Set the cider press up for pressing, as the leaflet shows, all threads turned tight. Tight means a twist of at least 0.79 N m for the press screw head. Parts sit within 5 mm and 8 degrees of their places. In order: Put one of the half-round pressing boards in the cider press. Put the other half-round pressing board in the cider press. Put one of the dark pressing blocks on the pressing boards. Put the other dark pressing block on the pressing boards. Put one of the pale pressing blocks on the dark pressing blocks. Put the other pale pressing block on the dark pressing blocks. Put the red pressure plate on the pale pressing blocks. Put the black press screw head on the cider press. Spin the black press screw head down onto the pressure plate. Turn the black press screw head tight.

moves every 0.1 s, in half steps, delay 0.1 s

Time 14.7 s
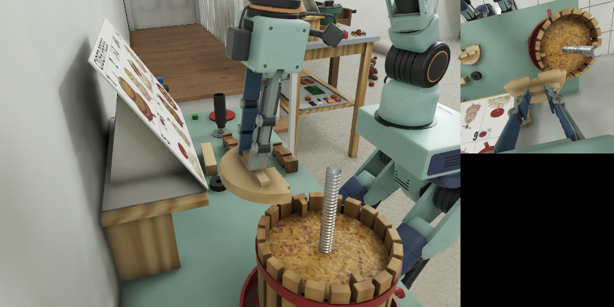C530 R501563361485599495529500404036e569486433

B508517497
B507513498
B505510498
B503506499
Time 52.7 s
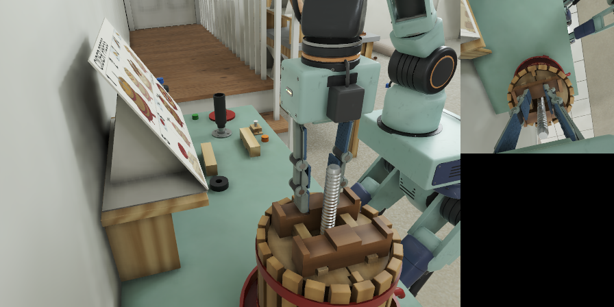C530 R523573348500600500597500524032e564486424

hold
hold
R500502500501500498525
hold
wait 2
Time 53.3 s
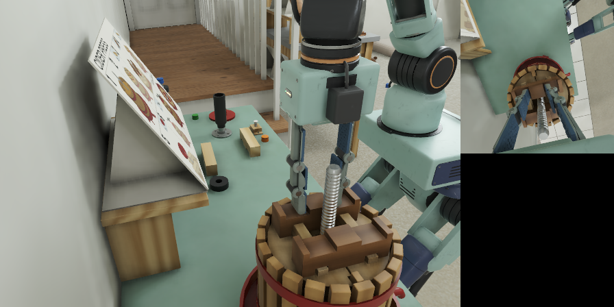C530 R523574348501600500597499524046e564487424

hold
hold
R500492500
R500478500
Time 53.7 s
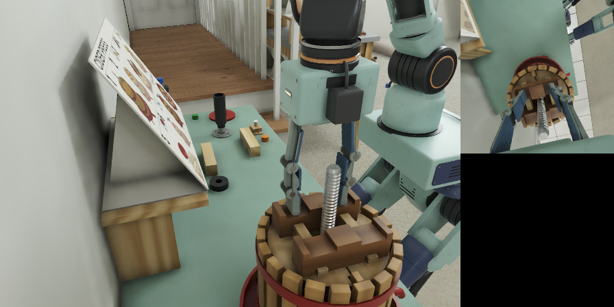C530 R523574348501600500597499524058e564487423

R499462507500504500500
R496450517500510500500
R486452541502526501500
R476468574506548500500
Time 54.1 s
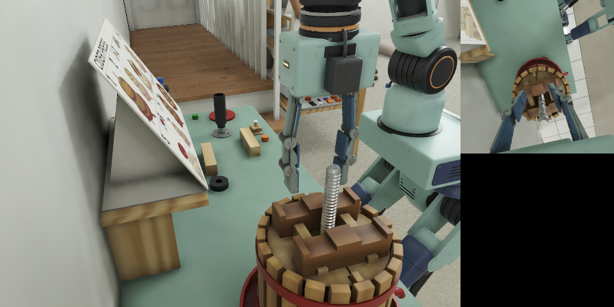C530 R522565351501600500598499518058e566485425

R466486600507564498500
R461502612508572499500
R461516615510576498500
R463526616508576497500
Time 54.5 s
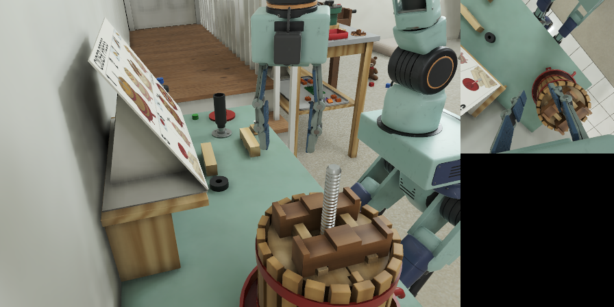C530 R515563373502600505595499469058e572481432

R461534615507572495500
R463540613508572494500
R463544610508572494500
R463544610505572494500
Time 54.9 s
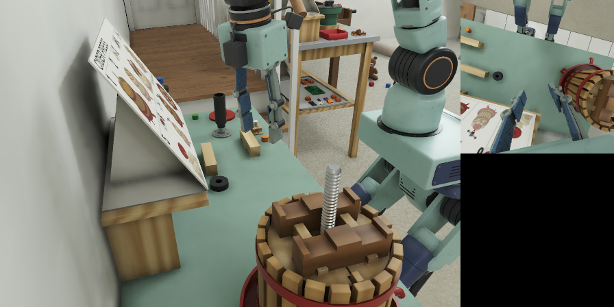C530 R507571398510599507563499423058e572479438

R464540612504572493500
R464540612504572493500
R463540610502572494500
R463538610501572493500
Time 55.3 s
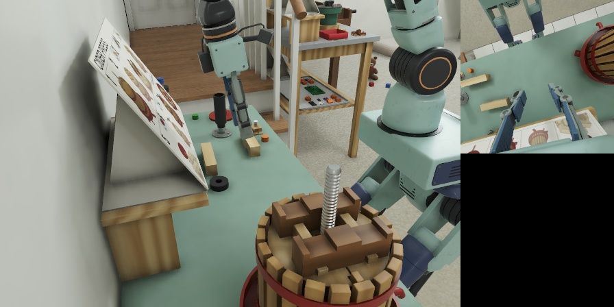C530 R499580422518598501513499401058e567481443

R464540612501572493500
R464542612498572493500
R464542609497572495500
R462542608497572495500
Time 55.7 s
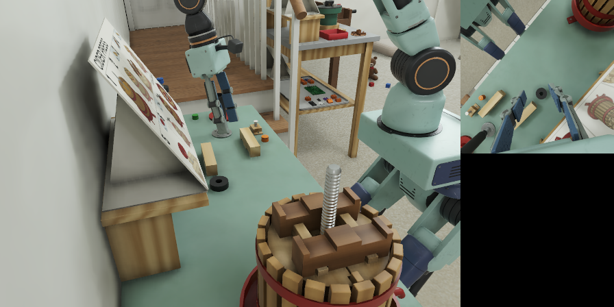C530 R491589447522597489458499409058e558486450

R460542608495572493500e456538557
R457544608494574495500
R458546601492568493500
R458546588491560495500
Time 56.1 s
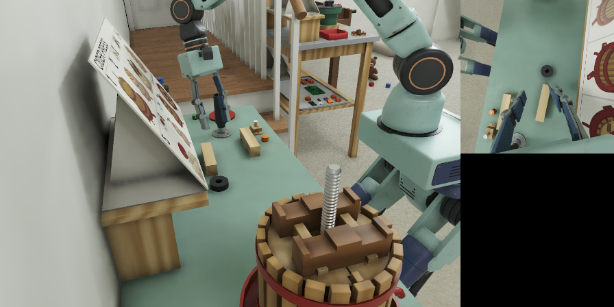C530 R482598470517595473416500446058e547495462

R461544572491550498500
R468536555490538499500
R477528538493526499500
R483520525497516500500
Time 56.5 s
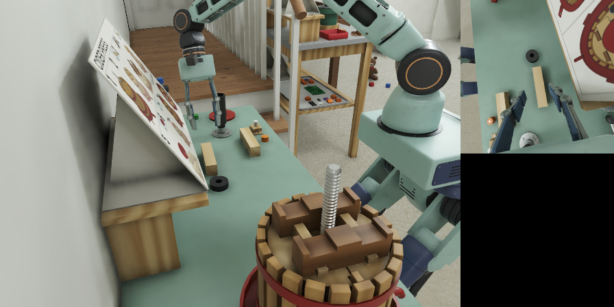C530 R474607485509592461403500478058e539506474

R491510511499508502500
R497502503
hold
hold
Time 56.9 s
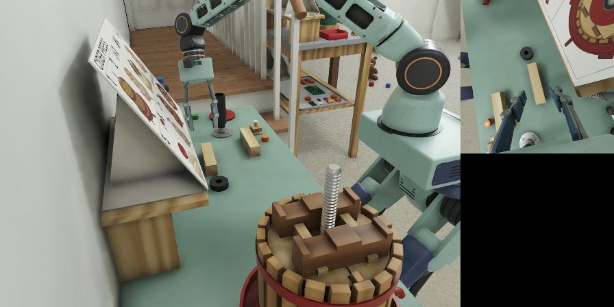C530 R472609487507591460401500483058e538509477

hold
hold
R503516500
R503532500
R504548501
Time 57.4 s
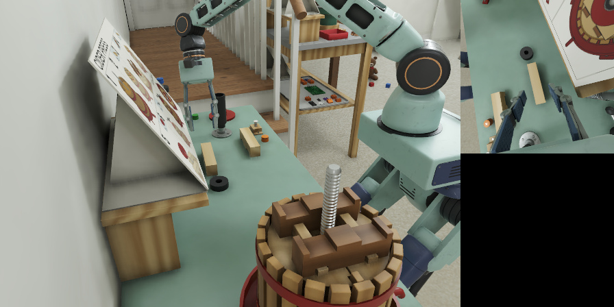C530 R473610487507591460402500483058e538509477

R506556500
R503558500
R500552500
R502540501
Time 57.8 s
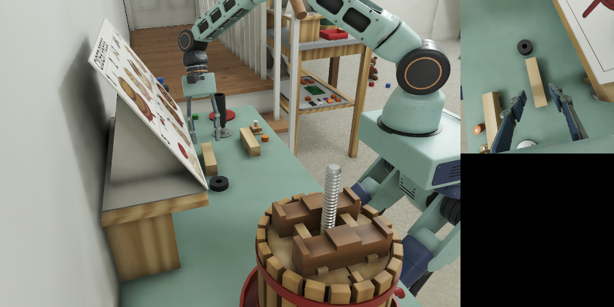C530 R473621487507591460402500483058e535514478

R502526501
R500512500
R500504500500502500500
hold
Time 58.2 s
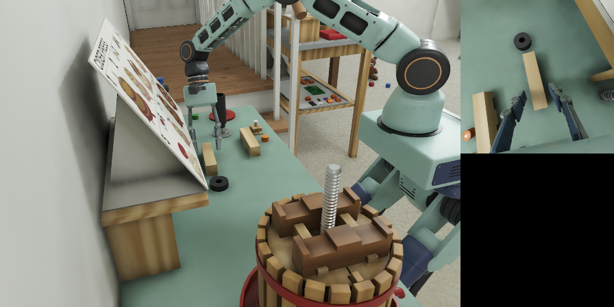C530 R474628487507591460402500483058e533517479

hold
hold
R500500500500500500460
R500500500500500500460
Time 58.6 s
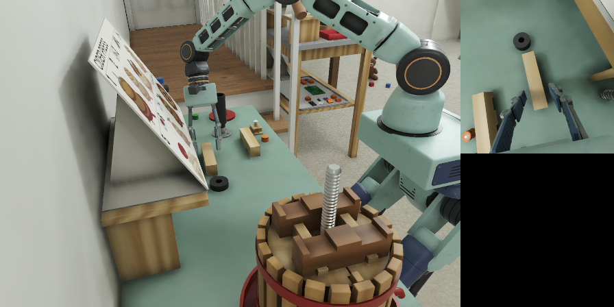C530 R474628487507591460401500483058e534517479

R498500499500500500460
R498500499500500500460
R500500500500500500461
hold
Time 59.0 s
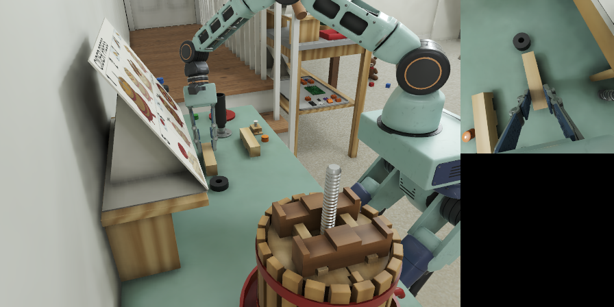C530 R473628487507591460401500483031e533517479

hold
hold
R500492500
R500478500
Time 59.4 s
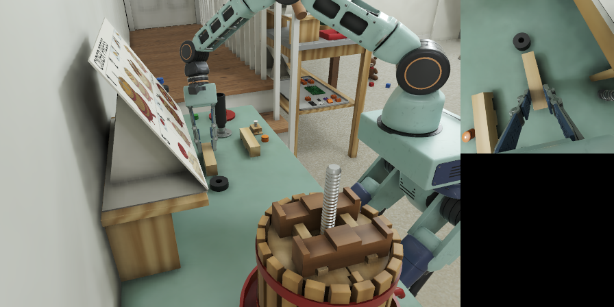C530 R473628487507591460401500484031e534517479

R504454495
R509426487
R519406469
R532402448
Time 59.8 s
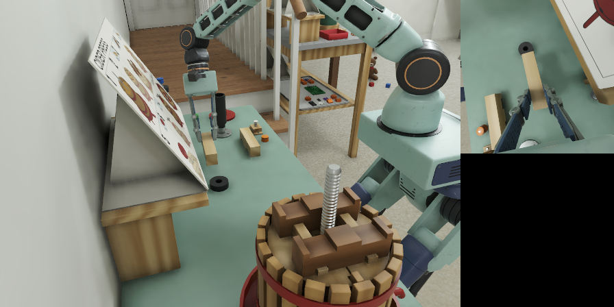C530 R475615485506591460401500484031e537511477

R542408430
R546418416
R547428406
R545436402
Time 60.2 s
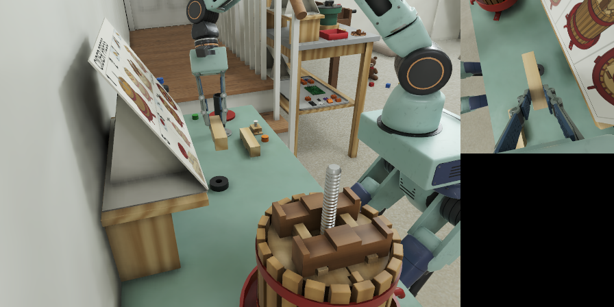C530 R484596469506592460401499484031e550494467

R539442397498504499500
R530448389498506499500
R523450385498506499500
R516452384498506499500
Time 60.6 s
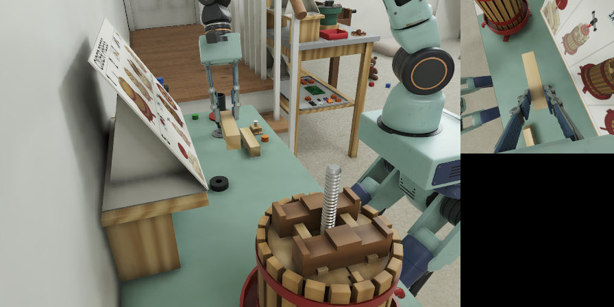C530 R492584446505592460401500487031e564483456

R514452383498506499500
R519454384498506499500
R523452385498506499500
R524450386498506499500
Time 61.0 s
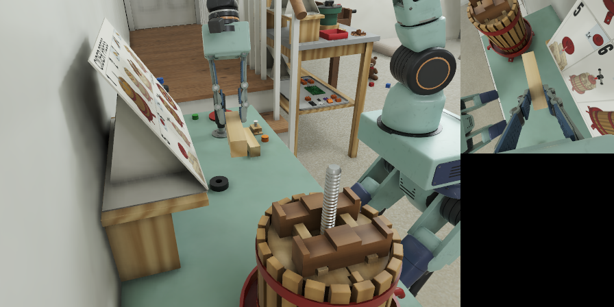C530 R496574420504592460400501492031e574478449

R524450386497504500500
R523452388497504500500
R523456385
R524462383498498499500
